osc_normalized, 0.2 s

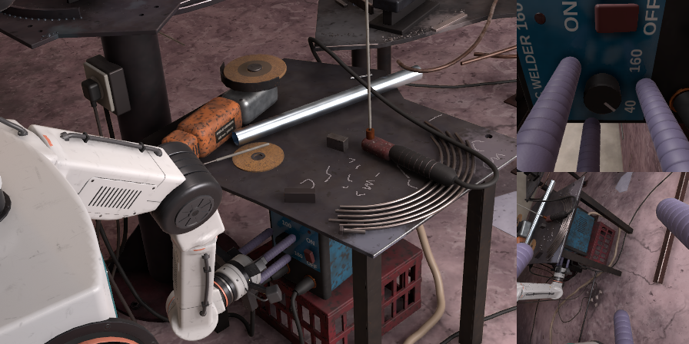R 681 -332 737, 50 75 -44, 82 -57 -2, 116. L 644 511 292, 97 25 0, 6 -22 -97, 56. Camera -13 -632 1377, 39 72 -57, 85 -53 -8

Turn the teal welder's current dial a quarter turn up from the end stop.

[0.000, 0.000, 0.000, 0.000, 0.000, 0.000, -1.00, 0.005, -0.001, 0.000, 0.000, -0.002, -0.010, 0.04]
